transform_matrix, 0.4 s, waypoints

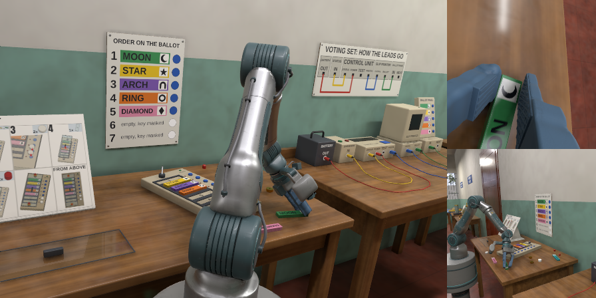R 369 -460 24, -24 -59 -77, -97 10 23, 22. Base. Camera -568 316 551, 86 -42 -28, -41 -91 10
matrix: 0.062 -0.968 -0.244 0.369 -0.800 0.098 -0.593 -0.460 0.597 0.232 -0.768 0.024; gripper: 0.022
base: 0.000 0.000 0.000

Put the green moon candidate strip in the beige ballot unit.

matrix: 0.062 -0.968 -0.243 0.369 -0.800 0.097 -0.593 -0.460 0.597 0.231 -0.768 0.029; gripper: 0.000
